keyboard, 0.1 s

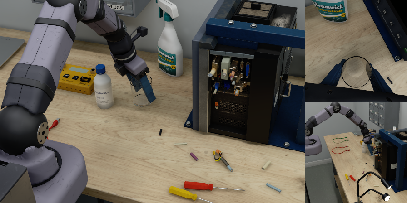R -76 954 1307, 25 95 18, 58 0 -81, 68. Camera 1863, -3 60 80, 100 5 0

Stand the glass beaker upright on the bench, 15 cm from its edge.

> a8 r1 s21 e2 x5
